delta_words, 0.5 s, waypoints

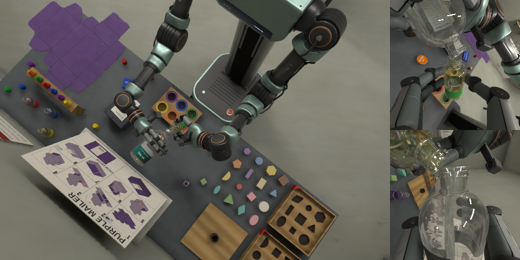R -114 1015 95, 63 0 -78, 0 -100 1, 12, tips 0 -19 143, 12 10 143, -12 10 143. L -65 1051 191, -64 65 40, -1 -53 85, 30, tips 0 23 144, 12 -24 146, -12 -25 146. Base. Camera 1303, 0 99 17, 100 0 0

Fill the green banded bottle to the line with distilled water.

R up 1 tipaway 0 close 11t500516494i500490497m500496499 L right 0 close 15t500470485i500524492m500524492 B500500500
